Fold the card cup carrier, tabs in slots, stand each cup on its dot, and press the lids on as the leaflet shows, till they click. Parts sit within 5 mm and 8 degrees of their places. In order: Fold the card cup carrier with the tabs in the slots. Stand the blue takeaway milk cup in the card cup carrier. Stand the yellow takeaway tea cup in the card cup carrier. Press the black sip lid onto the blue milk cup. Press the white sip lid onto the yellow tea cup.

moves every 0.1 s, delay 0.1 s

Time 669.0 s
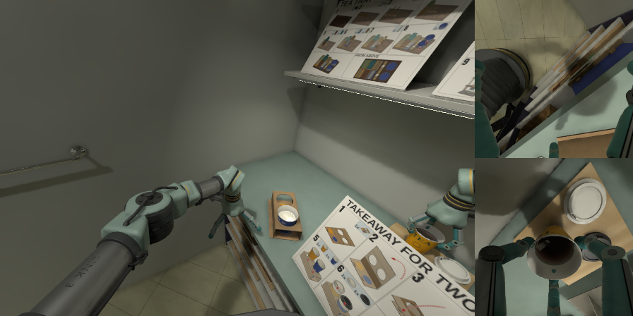C533 R669641343500600500427500432070t500457646i538522646m463521646e633566283 L497657365500600501484499599142t500609627i593446631m405445629e453580312

R459469514
R447478520500498500500
R440486523
R437490525500498500500e490493518 Le506501500
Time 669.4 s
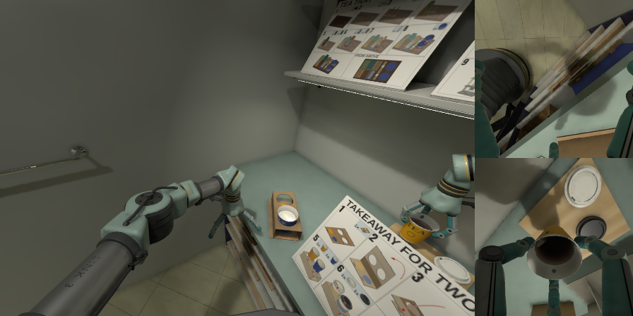C533 R659631347500600500428500431070t500458646i538522647m464521646e635561281 L497657366500600501484499599142t500609627i593446631m405445629e453580312

R435491525500498500500
R436491524500498500500
R436491524500498500500
R436492524
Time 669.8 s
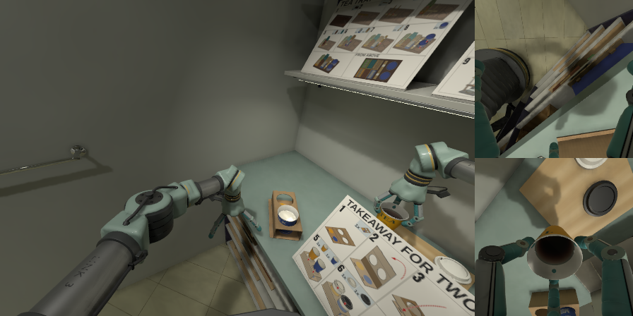C533 R639628356500600500429501429070t500458646i538522647m464521646e632558285 L497657365500600501484499599142t500609627i593446631m405445629e453580312

R436492525500498500500
R436492525500498501500
R436491525500498501500
R436491525500498501500
